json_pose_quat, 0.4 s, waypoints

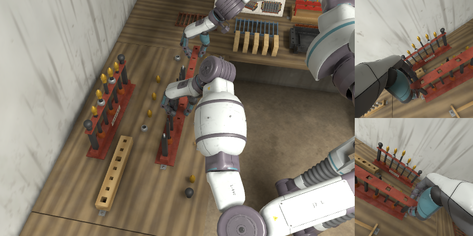R 496 -502 283, 0 0 -100, 94 -34 0, 21, tips 22 37 153, 34 78 155, 9 79 154. L 606 -198 285, 0 1 -100, -94 34 0, 22, tips 21 -36 153, 34 -77 155, 9 -78 154. Camera 724 554 1172, -9 -63 -77, -99 15 0
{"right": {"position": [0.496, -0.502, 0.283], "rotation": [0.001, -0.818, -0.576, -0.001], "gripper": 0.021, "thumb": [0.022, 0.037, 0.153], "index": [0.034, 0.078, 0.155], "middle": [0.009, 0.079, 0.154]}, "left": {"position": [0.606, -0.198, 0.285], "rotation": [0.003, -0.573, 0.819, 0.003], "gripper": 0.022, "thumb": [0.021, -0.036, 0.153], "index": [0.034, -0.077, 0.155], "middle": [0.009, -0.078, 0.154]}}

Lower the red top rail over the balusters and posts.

{"right": {"position": [0.548, -0.520, 0.264], "rotation": [0.002, -0.815, -0.580, 0.003], "gripper": 0.006, "thumb": [0.024, 0.058, 0.147], "index": [0.032, 0.067, 0.152], "middle": [0.008, 0.069, 0.151]}, "left": {"position": [0.657, -0.216, 0.266], "rotation": [0.000, -0.575, 0.818, 0.002], "gripper": 0.007, "thumb": [0.023, -0.056, 0.147], "index": [0.032, -0.066, 0.151], "middle": [0.008, -0.070, 0.151]}}
